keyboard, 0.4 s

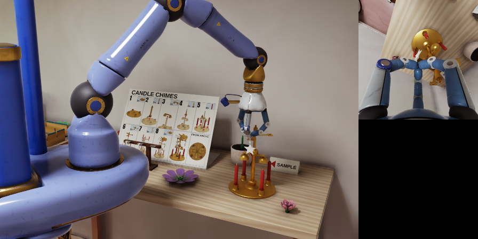R 235 387 1205, 0 100 0, 44 0 90, 5, tips 0 -11 132, 9 5 133, -10 5 133. Base. Camera 598, 0 27 96, 100 -1 0

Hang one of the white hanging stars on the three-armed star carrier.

> f5 s1 x5
